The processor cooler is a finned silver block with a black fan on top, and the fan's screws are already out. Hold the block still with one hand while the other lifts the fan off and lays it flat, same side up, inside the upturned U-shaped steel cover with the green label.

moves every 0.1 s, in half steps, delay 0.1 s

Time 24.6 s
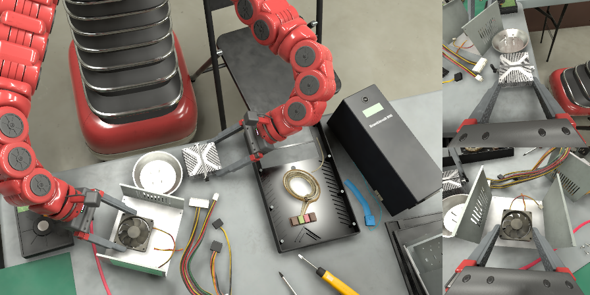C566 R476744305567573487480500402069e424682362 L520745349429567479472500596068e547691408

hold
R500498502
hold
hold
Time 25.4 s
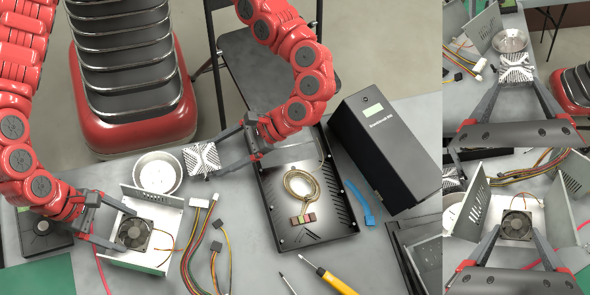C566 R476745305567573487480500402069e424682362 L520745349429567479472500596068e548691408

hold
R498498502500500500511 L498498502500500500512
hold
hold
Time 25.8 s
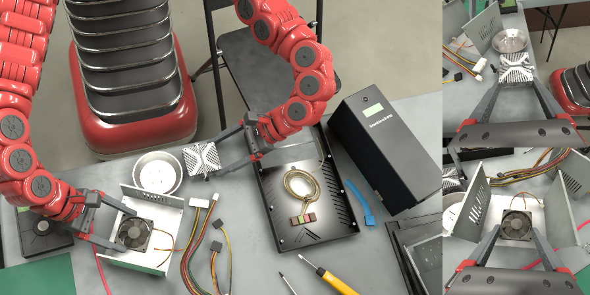C566 R476745305567573487480500402073e424682362 L520745349429567479472500596068e548691408

hold
hold
R496482503 L507488503
R491460504 L520476506
R479430506e471486508 L534458510500496500500
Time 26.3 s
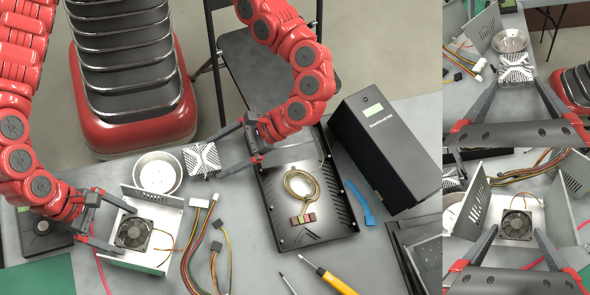C566 R476745305567573487480500402080e424682362 L520745349429567479472500596080e547691408

R465408509 L541444515500492500500
R461402509 L539440513500488500500
R461418509 L534446510500486500500
R467434508 L526456509502488502500
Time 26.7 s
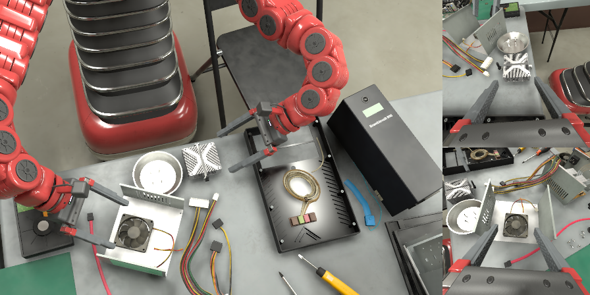C566 R470730306567573486480500402080e415678365 L528736351430567475467501594080e551689411

R473440507 L525458505500488502500
R472444505 L525458505500490500500
R474448505 L523458506498490500500
R483464505 L515472505
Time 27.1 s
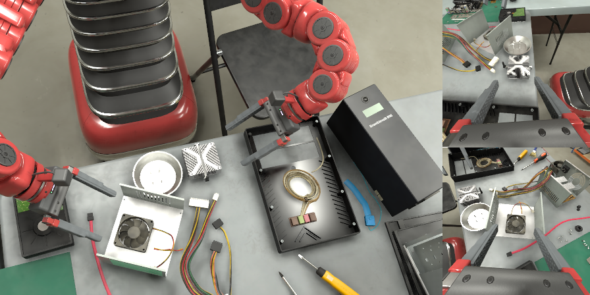C566 R465720307567573486480500402080e410673365 L532729352432567470460500592080e551683413

L507484503500496500500
R498494502 L500494502
L500498502
hold
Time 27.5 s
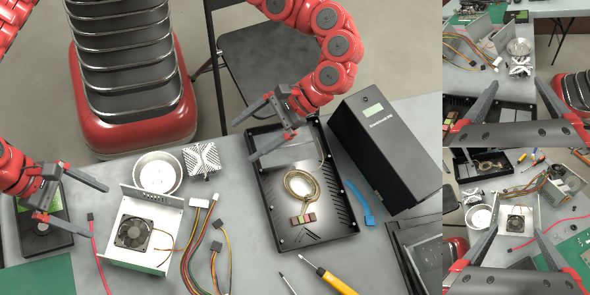C566 R464717307567573487480500402080e409672365 L534726353433567468457500591080e551681414

hold
hold
hold
hold
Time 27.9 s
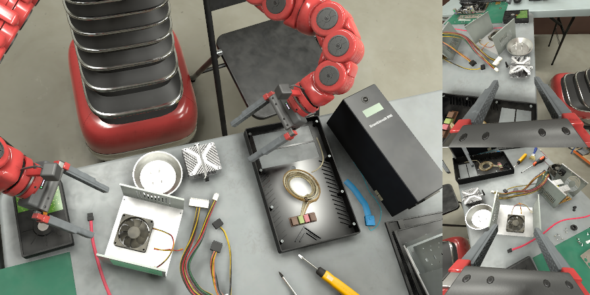C566 R464717307567573487480500402080e409672365 L534726353433567469458500591080e551681414

hold
hold
hold
hold
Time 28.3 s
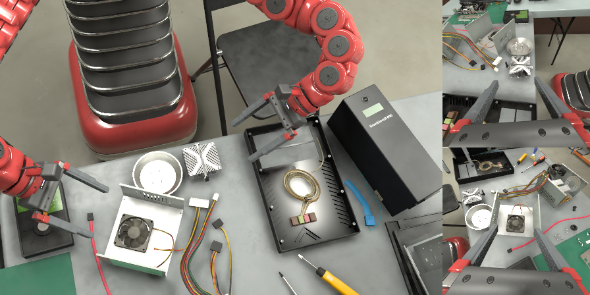C566 R464717307567573487480500402080e409672365 L534726353433567469458500591080e551681414

done
